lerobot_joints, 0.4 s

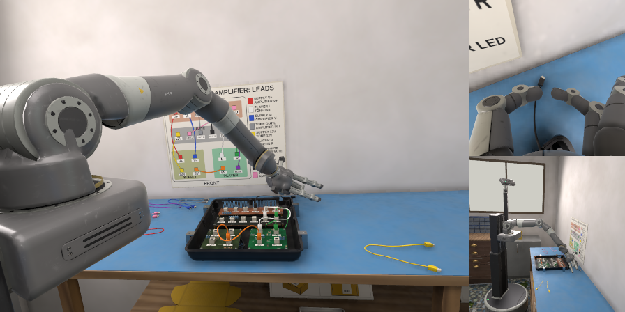R joints -8 77 -19 61 -137 0 -117, 930 -82 36, 68 -19 -71, -15 -98 13, 14, tips 0 -20 158, 30 125 157, 0 18 160, -30 125 157. Torso joints 886. Base. Camera -128 -424 437, 85 50 -19, 49 -87 -8
{"j1.pos": -7.7, "j2.pos": 77.1, "j3.pos": -19.0, "j4.pos": 61.5, "j5.pos": -137.1, "j6.pos": -0.3, "j7.pos": -116.6, "grip.pos": 9, "thumb_x.pos": 0.0, "thumb_y.pos": -20.0, "thumb_z.pos": 157.9, "index_x.pos": 30.3, "index_y.pos": 124.6, "index_z.pos": 157.1, "middle_x.pos": 0.0, "middle_y.pos": 17.8, "middle_z.pos": 160.2, "ring_x.pos": -30.3, "ring_y.pos": 124.7, "ring_z.pos": 157.0, "t1.pos": 886.3, "forward.pos": 0.0, "left.pos": 0.0, "turn_left.pos": 0.0}

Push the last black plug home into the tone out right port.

{"j1.pos": -14.4, "j2.pos": 86.9, "j3.pos": -39.2, "j4.pos": 48.3, "j5.pos": -127.1, "j6.pos": -17.7, "j7.pos": -95.3, "grip.pos": 11, "thumb_x.pos": 0.0, "thumb_y.pos": -21.4, "thumb_z.pos": 157.9, "index_x.pos": 30.3, "index_y.pos": 124.7, "index_z.pos": 157.1, "middle_x.pos": 0.0, "middle_y.pos": 19.1, "middle_z.pos": 159.7, "ring_x.pos": -30.3, "ring_y.pos": 124.2, "ring_z.pos": 157.1, "t1.pos": 886.3, "forward.pos": 0.0, "left.pos": 0.0, "turn_left.pos": 0.0}
